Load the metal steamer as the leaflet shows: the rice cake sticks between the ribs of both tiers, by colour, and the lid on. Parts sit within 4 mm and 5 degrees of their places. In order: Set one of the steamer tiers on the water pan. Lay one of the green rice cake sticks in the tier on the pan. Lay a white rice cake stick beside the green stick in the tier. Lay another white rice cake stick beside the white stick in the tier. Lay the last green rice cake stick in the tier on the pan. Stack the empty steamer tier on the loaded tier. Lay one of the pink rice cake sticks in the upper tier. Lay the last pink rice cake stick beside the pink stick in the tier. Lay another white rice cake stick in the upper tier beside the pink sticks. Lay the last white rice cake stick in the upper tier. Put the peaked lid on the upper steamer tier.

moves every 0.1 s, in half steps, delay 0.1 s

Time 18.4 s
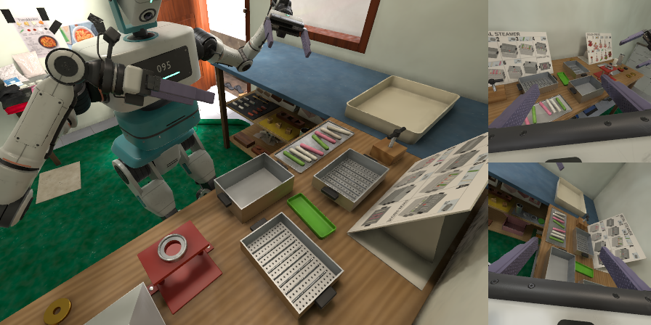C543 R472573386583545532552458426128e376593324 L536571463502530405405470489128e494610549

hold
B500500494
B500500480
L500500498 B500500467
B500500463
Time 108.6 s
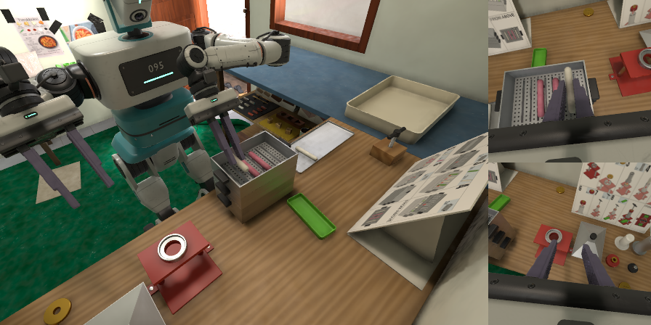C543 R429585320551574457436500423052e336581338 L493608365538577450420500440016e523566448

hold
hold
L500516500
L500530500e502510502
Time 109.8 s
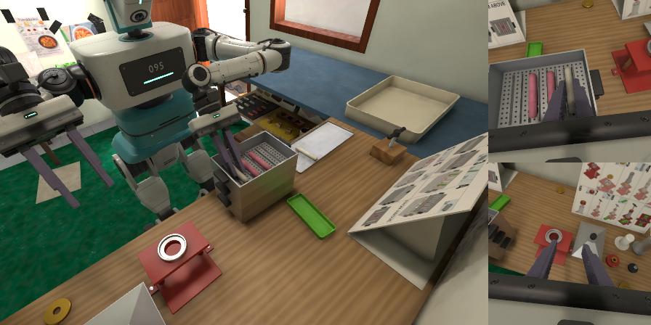C543 R429585320551574457436500423052e336581338 L492618364538577449420500441025e524571448

hold
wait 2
L500478500
L500454502
L510434510500498500500
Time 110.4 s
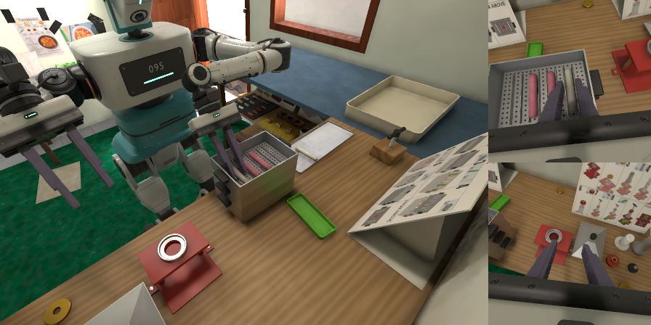C543 R429585320551574457436500423052e336581338 L493614365538577449420500441025e523568448

L527426521
L548450540500498500500
L566480559
L576496565500496500500
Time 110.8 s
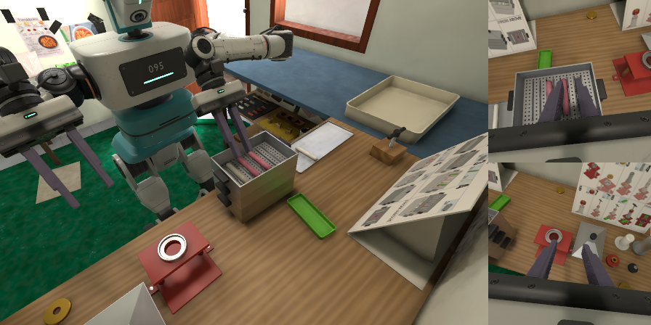C543 R429585320551574457436500423052e336581338 L500602371538577449420500439025e529564460

L578498566
L578500566502496500500
L578502566e519508600
L578504566500496500500e512508604
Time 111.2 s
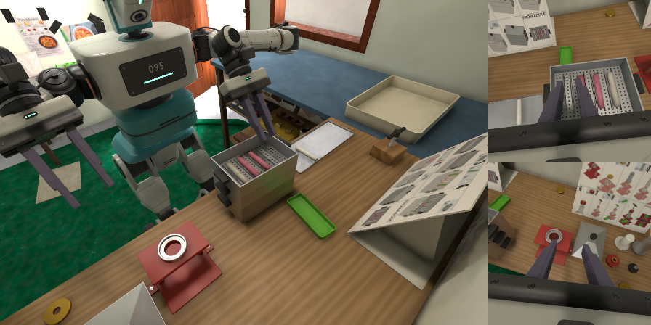C543 R429585320551574457436500423052e336581338 L518602386539577450422500438025e535567481

L576508565500496500500e502510597
L571526562502496500500
L566546557
L559562552500498500500
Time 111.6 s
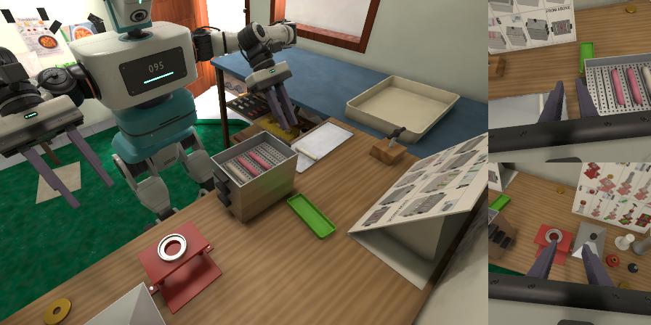C543 R429585320551574457436500423052e336581338 L534606400541577451423500436025e535571503

L554572547500496500500
L551574543
L549576543
L546574540500498500500
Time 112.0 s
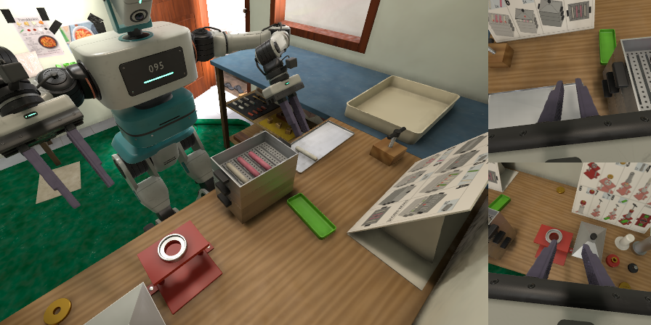C543 R429585320551574457436500423052e336581338 L546622410541578452425500434025e531577518

L539570535
L523558522
L510542508
L502522502
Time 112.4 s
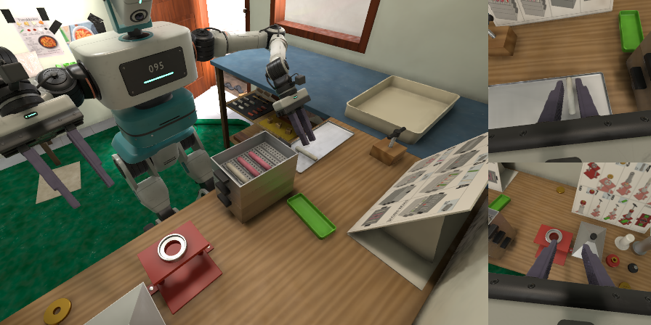C543 R429585320551574457436500423052e336581338 L553636417542578452425500434025e528580524

hold
hold
hold
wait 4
L498514500
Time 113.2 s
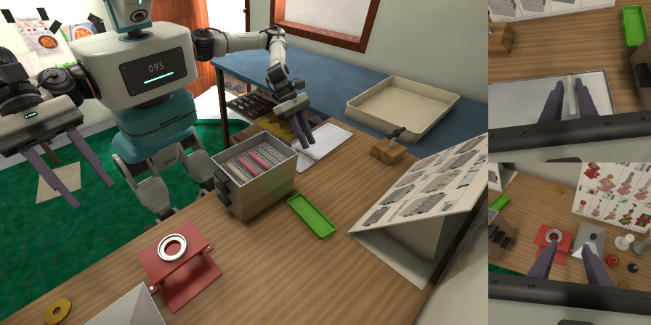C543 R429585320551574457436500423052e336581338 L553638417542577453425500434025e528580523

L498528500
L500534500500502498500e500502500
L500532500
L500528500
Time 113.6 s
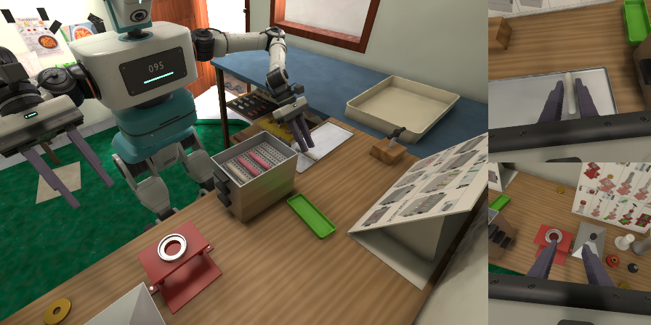C543 R429585320551574457436500423052e336581338 L553643417542577452425500434025e528581523

L500524502
L500512500
L500504500
hold
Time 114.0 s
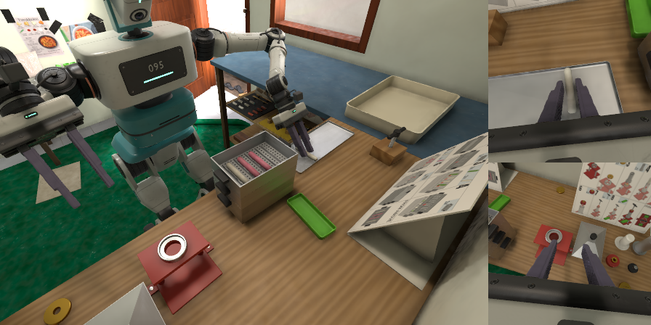C543 R429585320551574457436500423052e336581338 L553647417542577452424500434025e528582523

L500500500500500500493
hold
hold
hold
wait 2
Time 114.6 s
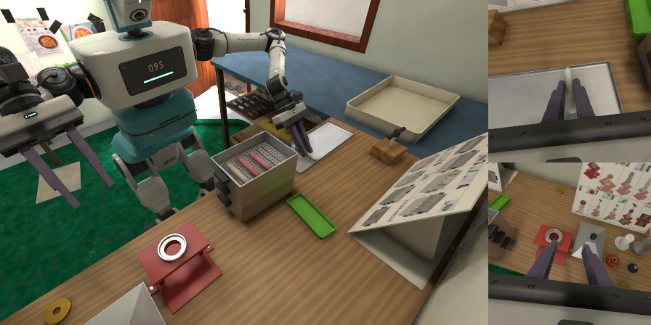C543 R429585320551574457436500423052e336581338 L553647417542577452424500434018e528582523

hold
hold
L500500500500500500497
L500500500500500500496
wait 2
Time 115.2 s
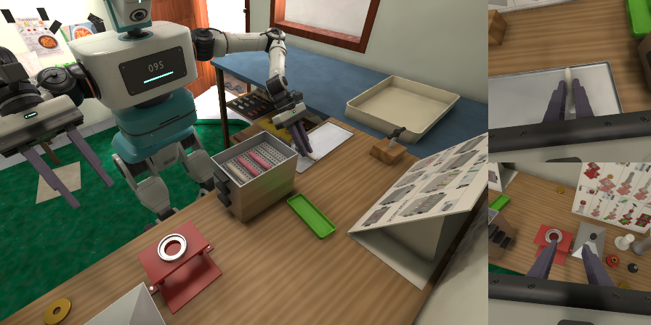C543 R429585320551574457436500423052e336581338 L553647417542577452424500434015e528582523

L500476500
L498448498
L488426488
L475414474500502502500
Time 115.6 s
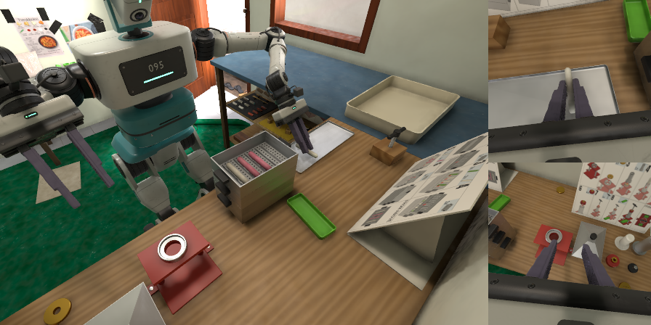C543 R429585320551574457436500423052e336581338 L553640416542577452425500434015e528580523

L463410464
L458410459500502500500e521478451
L455412456e523470441
L455414456500502500500
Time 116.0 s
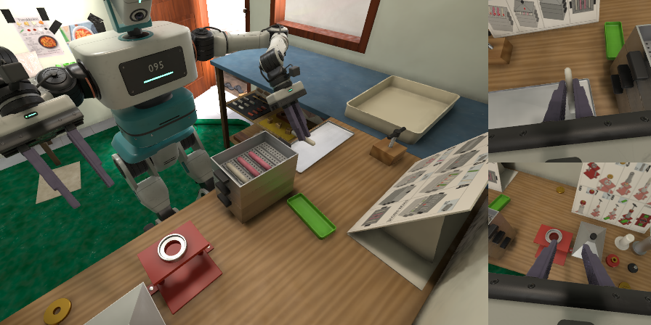C543 R429585320551574457436500423052e336581338 L544620408541577451423500436015e533575512

L450418453500504500500
L445426447500504500500
L435454437500504500500
L428482430500504500500
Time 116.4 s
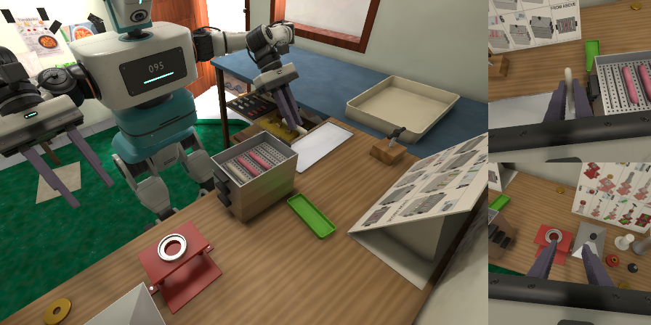C543 R429585320551574457436500423052e336581338 L532603397540577450422500438015e536569494

L428500430500504500500
L435512437500504500500
L458526461
L485534485
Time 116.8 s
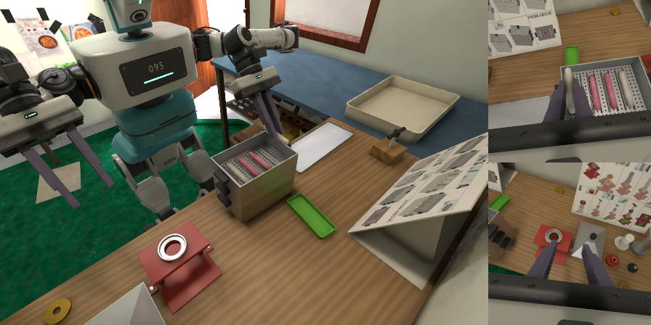C543 R429585320551574457436500424052e336581338 L517604383538578450420500440015e534568476

L498524498
hold
hold
L500500500
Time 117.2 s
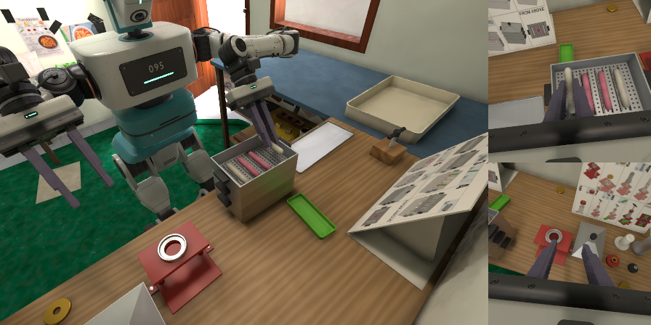C543 R429585320551574457436500423052e336581338 L516608382538577449420500440015e534570476

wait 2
L500516502e501502504
L500530502e501508506
L502534502
L500532500
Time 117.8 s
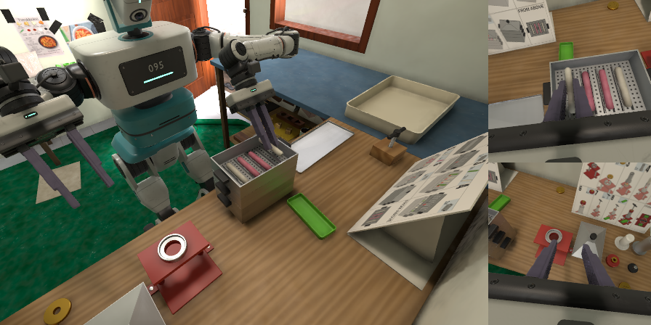C543 R429585320551574457436500423052e336581338 L516612382538578449420500440015e535572477

L500526500
L498522500500500500510
L500512500
L500504500
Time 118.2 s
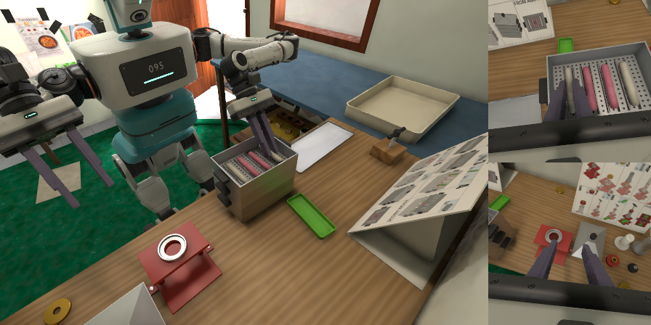C543 R429585320551574457436500423052e336581338 L516618383538578450420500440015e535574477

hold
hold
hold
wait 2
R504512487500506500500 L500478500
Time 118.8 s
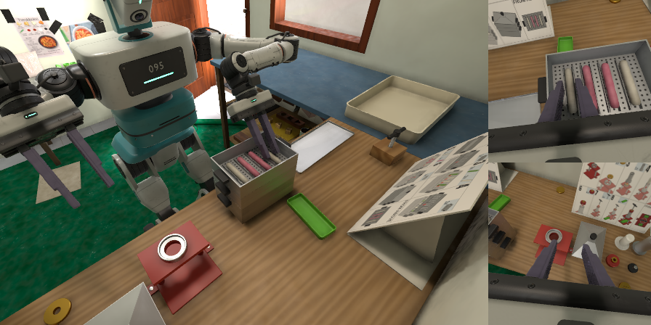C543 R429585320551574457436500423052e336581338 L517618383538577449420500440025e535574477

R507524472500514500500 L500452500
R508538458502522500500 L503430504500504500500
R510548447502528502500 L507418513500508498500
R513552442500532502500 L516430531498518498500
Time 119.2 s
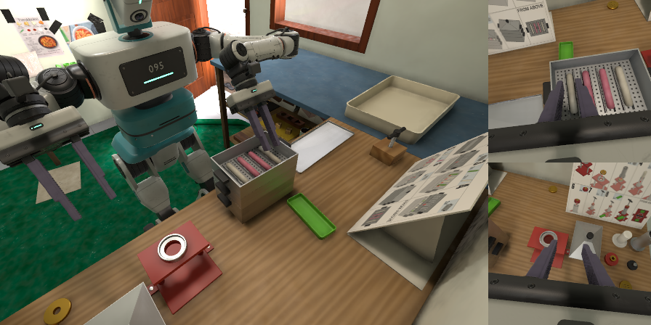C543 R430592313545575452426501432052e340584336 L517606383537577448419500442025e535568479

R513552440500534500500 L528452550496528499535
R513554442500534502500 L534470559494534499500e498504627
R513556440500532502500 L532480561496536499500
R513556440500532500500 L532484559496534501500
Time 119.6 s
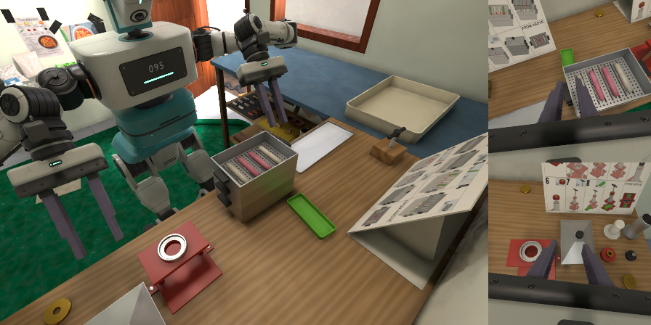C543 R434604300531576443412501453052e348590334 L523596394526575439408500460025e534568504

R511558443500532500500 L530488559496534501500
R510562447500530502500 L532486561496536499500
R509562453500526502500 L532486561496534499500
R506550466500520500500 L530486559496532499500
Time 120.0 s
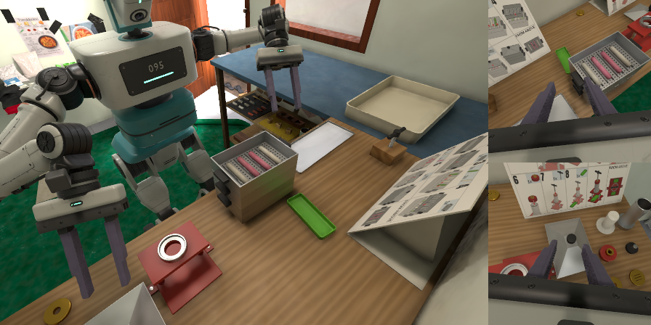C543 R436617288516577438403500474052e357596334 L530593408509573432401499486060e527571526

R504534479500512498500 L527486554497530496500
R502516491 L520488541498524498500
R500506498498502500500 L514494528498516500500
L507498515500508498500
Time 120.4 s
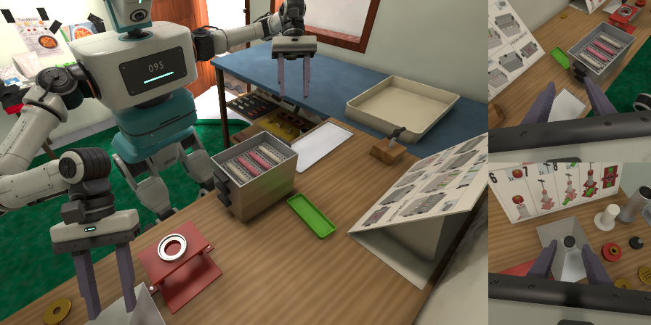C543 R437623284512577437402501482052e359598334 L535590418495570429400500506060e522572534

hold
hold
hold
hold
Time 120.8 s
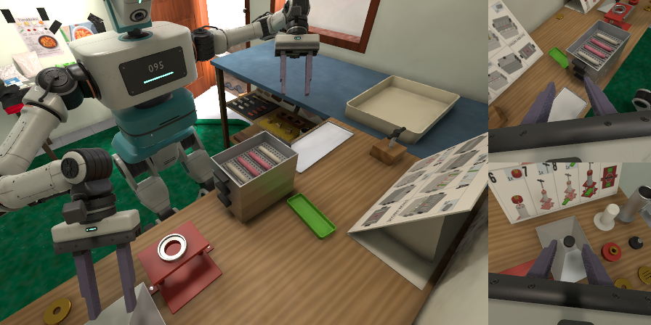C543 R437624284512577437402500482052e359598334 L536590420495571429400501508060e522571534

hold
L500502500
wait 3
R503508485
R506516470
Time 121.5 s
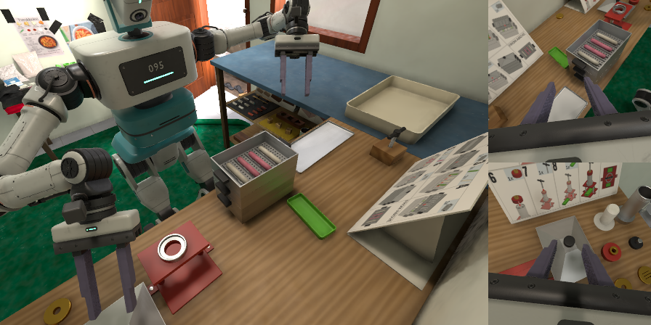C543 R437624283512577437402500482052e359598334 L536590420495571429400501508060e522572534

R509524464
R507530464
R505536475
R503536485
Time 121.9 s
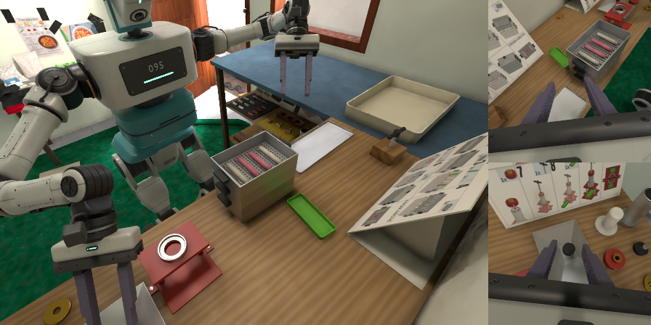C543 R438630276511577437402500482052e361600334 L536590420495571429400501508060e522572534

R501532494
R500528500
R500516500
R500504500
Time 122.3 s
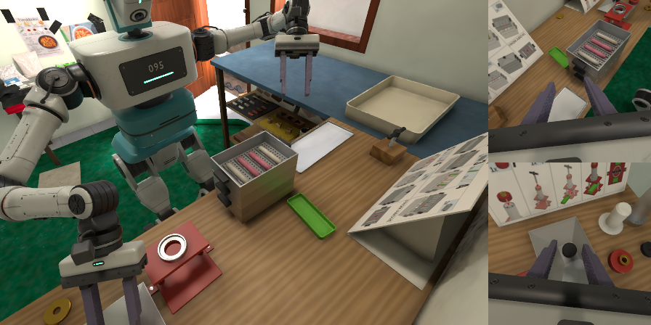C543 R439637275511577437402500482052e360602335 L536590420495571429400501508060e522572534

hold
R500500500500500500460
R500500500500500500460
R500500500500500500460
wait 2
